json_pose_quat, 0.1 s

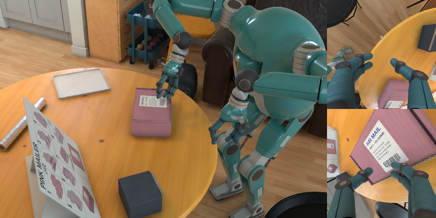R 501 -77 120, 43 18 -88, -82 -33 -47, 40, tips 0 -29 146, 12 29 147, -12 28 147. L 473 294 162, 20 -4 -98, 96 -17 21, 40, tips 0 29 146, 12 -28 147, -12 -28 147. Base. Camera 1098 989 970, -39 -69 -60, -88 46 4
{"right": {"position": [0.501, -0.077, 0.120], "rotation": [0.200, -0.806, 0.541, -0.134], "gripper": 0.040, "thumb": [0.000, -0.029, 0.146], "index": [0.012, 0.029, 0.147], "middle": [-0.012, 0.028, 0.147]}, "left": {"position": [0.473, 0.294, 0.162], "rotation": [0.079, 0.763, 0.639, 0.067], "gripper": 0.040, "thumb": [0.000, 0.029, 0.146], "index": [0.012, -0.028, 0.147], "middle": [-0.012, -0.028, 0.147]}, "base": [0.000, 0.000, 0.000]}

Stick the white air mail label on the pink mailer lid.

{"right": {"position": [0.501, -0.077, 0.122], "index": [0.012, 0.028, 0.147]}, "left": {"thumb": [0.000, 0.029, 0.145], "middle": [-0.012, -0.028, 0.146]}}
